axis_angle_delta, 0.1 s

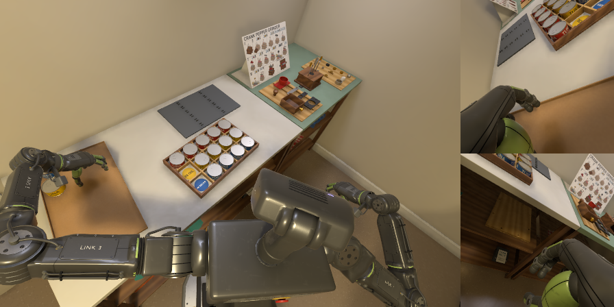R 275 -398 35, 7 5 -100, 92 38 9, 28, tips 15 25 124, 24 68 125, 6 69 125, -10 40 66, -22 39 59. L 366 571 79, 0 0 -100, -76 65 0, 83, tips 15 2 124, 24 -95 126, 6 -96 125, -10 -41 66, -22 -39 59. Base. Camera -90 165 851, 59 -14 -80, -7 -99 12

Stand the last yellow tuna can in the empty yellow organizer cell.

right position: 0.0 0.0 0.0; gripper: 2.8; thumb: 0.0 0.0 0.0; index: 0.0 0.0 0.0; middle: 0.0 0.0 0.0; ring: 0.0 0.0 0.0; little: 0.0 0.0 0.0
left position: -0.7 6.2 0.0; rotation: 0.03 0.05 1.00 7.5; gripper: 8.3; thumb: 0.0 0.1 0.0; index: 0.0 -0.1 0.0; middle: 0.0 0.0 0.0; ring: 0.0 0.0 0.0; little: 0.1 0.0 0.0
base: 0.0 0.0 0.0
